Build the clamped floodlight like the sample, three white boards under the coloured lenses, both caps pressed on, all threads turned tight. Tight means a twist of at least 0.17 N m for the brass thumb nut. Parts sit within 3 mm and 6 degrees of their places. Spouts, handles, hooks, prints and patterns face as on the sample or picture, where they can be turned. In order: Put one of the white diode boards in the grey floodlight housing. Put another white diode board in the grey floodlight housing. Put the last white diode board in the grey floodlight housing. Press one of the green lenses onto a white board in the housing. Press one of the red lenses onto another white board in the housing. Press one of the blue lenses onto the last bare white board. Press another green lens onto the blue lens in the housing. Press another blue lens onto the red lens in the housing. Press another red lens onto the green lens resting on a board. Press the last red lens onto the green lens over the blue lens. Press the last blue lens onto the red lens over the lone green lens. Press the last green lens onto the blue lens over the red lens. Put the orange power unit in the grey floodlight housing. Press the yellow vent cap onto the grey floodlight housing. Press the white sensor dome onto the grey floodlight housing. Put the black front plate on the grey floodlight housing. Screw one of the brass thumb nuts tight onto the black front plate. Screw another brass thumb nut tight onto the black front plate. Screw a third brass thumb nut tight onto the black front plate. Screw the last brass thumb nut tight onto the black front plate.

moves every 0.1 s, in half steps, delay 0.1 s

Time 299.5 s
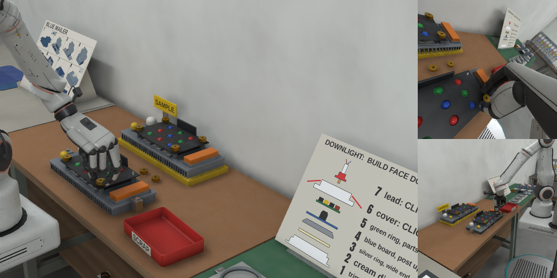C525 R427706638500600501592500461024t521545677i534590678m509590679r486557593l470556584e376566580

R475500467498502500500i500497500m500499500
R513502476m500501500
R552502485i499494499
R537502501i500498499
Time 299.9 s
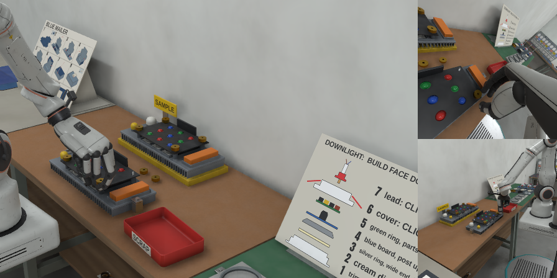C525 R427706632501600500592500461023t521544676i534589678m509589678r486557593l470556584e375566574

R505500519i500500499
R493498531i500501500r500500501
R500498533
R511500530t505501500
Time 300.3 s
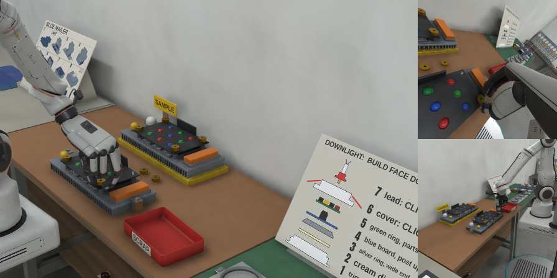C525 R429706636500600500592500461025t518542677i534588678m509589678r486557593l470556584e376566577

R521500526
R530500515t506505499
R529498509502502500500t504506499
R495498522t502507499
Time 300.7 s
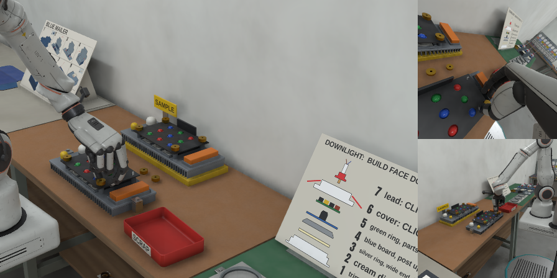C525 R433706640500600500592500460027t523540677i534589678m509589678r486557594l470556584e378567582

R461496532t500506499
R464496511500500500500t498501500
R488500476t497499500
R490502449t498498500m500496499
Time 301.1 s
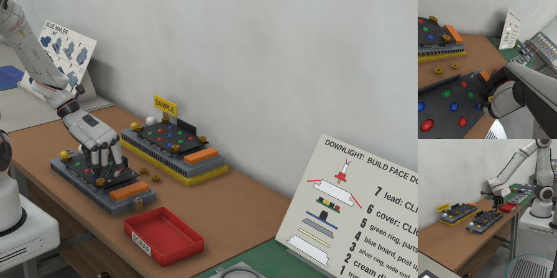C525 R428705644501600500592500460023t523546676i534588678m509593679r486557594l470556584e377567585

R478500442m500495499
R470498454500502500500m500495499
R477500464m500499500
R515502476
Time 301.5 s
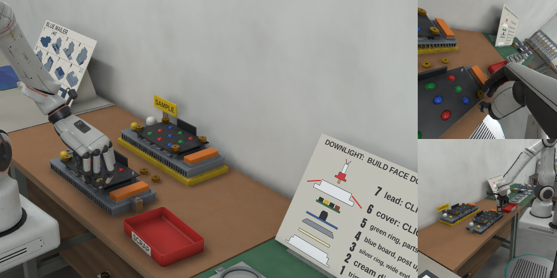C525 R424706634501600501591500459025t522544676i534593679m509588678r486557594l470556584e375566576

R550502486i499495499m500501500
R537502501i500499499
R505500519i501500500
R493498531i500501500
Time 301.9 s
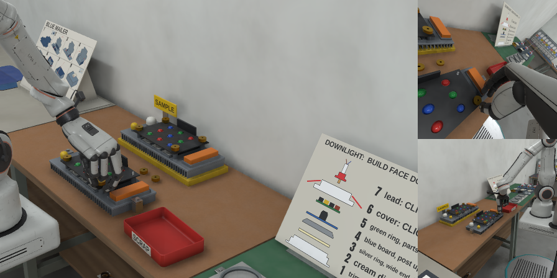C525 R429706632499600500591501459023t520544676i533588677m509589678r486557594l470556584e375566575

R498498533t503500501
R511500530
R523500525t505502500
R530500515
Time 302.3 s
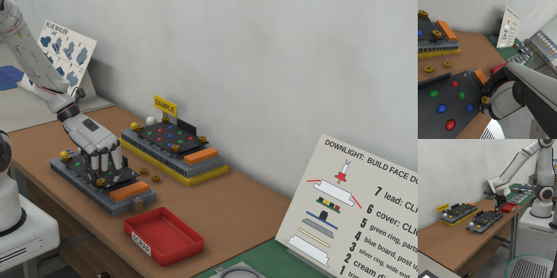C525 R430706639500600500591500459027t519540677i533589678m509589678r486557594l470556584e377566580

R529500507500502500500t504506499
R495498522t502507499
R461496534
R464496513t498501499
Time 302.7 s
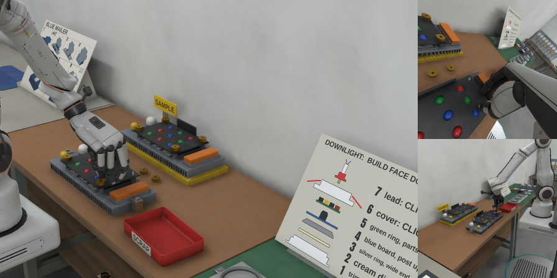C525 R431706643500600500591500458022t524545677i533589678m509589678r486557594l470556584e378567585

R488500474t497499500
R490500449t498498500
R477500440m499496499
R470498452m499495499
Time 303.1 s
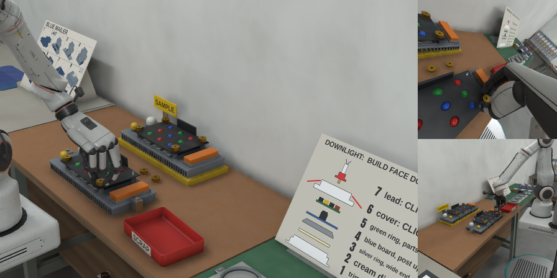C525 R427706638500600500591500459024t522545676i533589678m509591678r486557594l470556584e377566581

R469500466500502500500m500499500
R480502484i500496499
Ri500495499m500501500
R500500498m500501500
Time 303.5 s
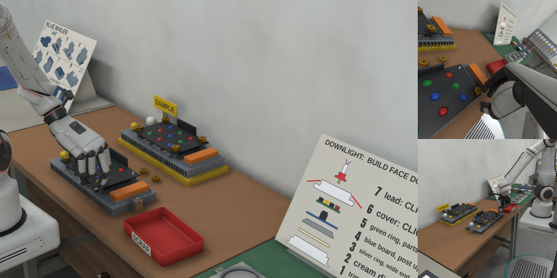C525 R422706633501600501591499458024t522544676i534591678m509588678r486557594l470556584e374566574

Ri499496500
R506500499
R534500494
R558500492
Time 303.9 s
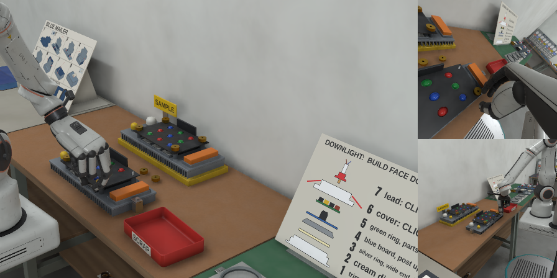C525 R423706632500600500591500458022t522544676i533586678m509589678r486557594l470556584e374566574

R538500503i501501500
R503500520i501502500
R493498529500502498500
R499498531
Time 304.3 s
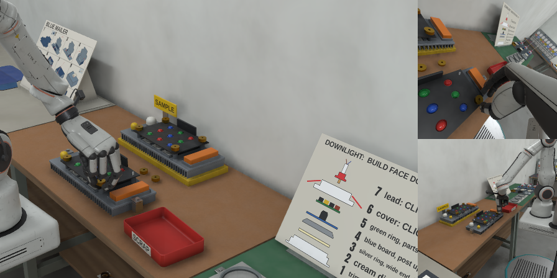C525 R428706634500600500591500458023t519544676i534588678m509589678r486557594l470556584e376566577

R513500530i500501500
R523500525t504502500
R530500513
R529500507t504505499
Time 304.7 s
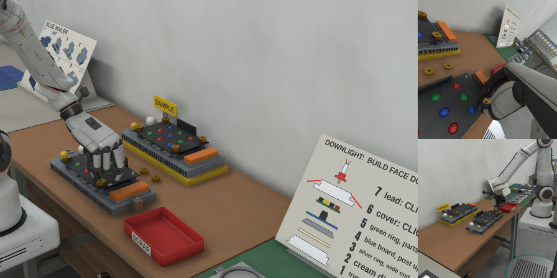C525 R431706640500600500591500457027t521540677i534589678m509589678r486557594l470556584e378567582

R495498522t502506499
R461498534t501506499
R464498513t499501500
R486498475t498499500
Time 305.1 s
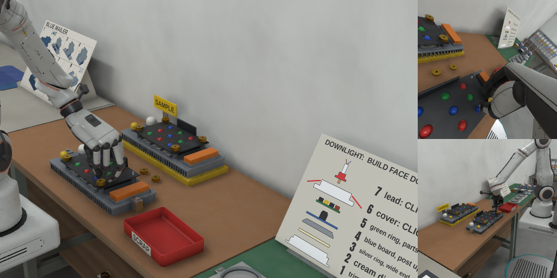C525 R429705645500600500591500458023t524546676i534589678m509591678r486557594l470556584e378567586

R488500449
R477502440500502502500m499496499
R470500452t499499500m499496499
R475500465m500499500
